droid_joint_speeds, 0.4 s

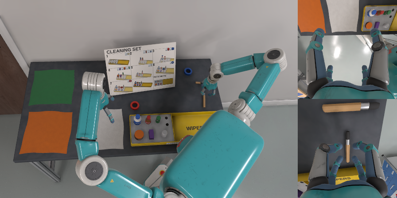R joints 39 108 -70 130 85 -54 -134, 264 -465 861, -1 1 -100, -99 17 1, 38, tips 0 -26 123, 26 0 124, 0 26 123, -26 0 124. L joints 111 48 -70 72 -69 110 -37, 491 174 1222, 0 0 -100, 0 -100 0, 126, tips 0 73 123, 73 0 123, 0 -73 123, -73 0 123. Torso joints 443. Base. Camera 87 436 2167, 27 -41 -87, -75 -66 8

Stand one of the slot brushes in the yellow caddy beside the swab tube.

[-0.06, -0.09, -0.04, -0.06, -0.10, 0.05, 0.02, 0.70, 0.000, 0.000, 0.000, 0.000, 0.000, 0.000, 0.000, 0.000, 0.000, 0.000, 0.000, 0.000, 0.00, 0.00, 0.00, 0.00, 0.00, 0.00, 0.00, 0.00, 0.000, 0.000, 0.000, 0.000, 0.000, 0.000, 0.000, 0.000, 0.000, 0.000, 0.000, 0.000, 0.000, 0.000, 0.000, 0.000]
